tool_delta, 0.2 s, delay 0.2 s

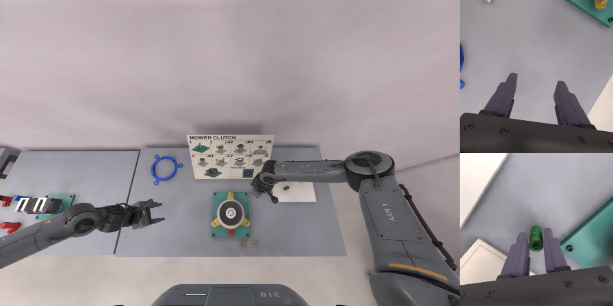R 150 865 141, 0 100 0, -61 0 -79, 24. L -320 745 23, 33 94 12, 34 0 -94, 55. Base. Head 0 67. Camera 903, 0 92 39, 100 0 0

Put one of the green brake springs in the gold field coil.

R501504493500500500477 L500500500 B500500500
